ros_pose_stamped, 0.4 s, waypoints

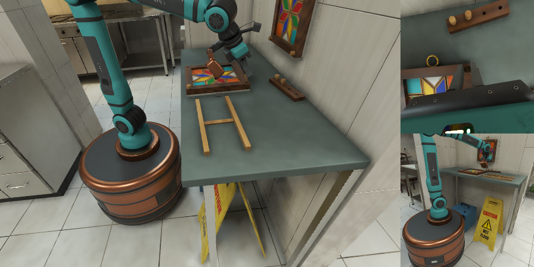R 626 -218 934, 46 4 -89, 9 -100 0, 17. Camera 396 -921 1232, 4 78 -63, 99 -10 -6
pose: {position: {x: 0.6256, y: -0.2177, z: 0.9338}, orientation: {x: -0.971, y: -0.042, z: -0.235, w: 0.011}}
gripper: {position: 0.0167}

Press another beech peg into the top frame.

pose: {position: {x: 0.6264, y: -0.2165, z: 0.9175}, orientation: {x: -0.971, y: -0.042, z: -0.235, w: 0.011}}
gripper: {position: 0.0000}
